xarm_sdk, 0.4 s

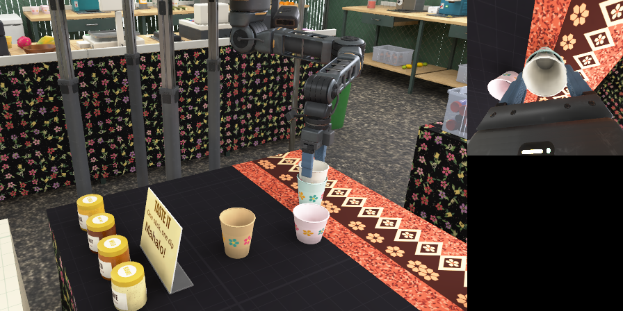R 623 -518 131, 0 -1 -100, 31 95 -1, 75. Camera 697 -1639 658, -24 88 -41, 96 27 1
arm.set_servo_cartesian([623.0, -517.6, 131.2, -179.7, 0.1, 162.2])
arm.set_gripper_position(676)

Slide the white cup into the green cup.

arm.set_servo_cartesian([622.8, -517.8, 131.2, -179.8, 0.0, 162.3])
arm.set_gripper_position(850)
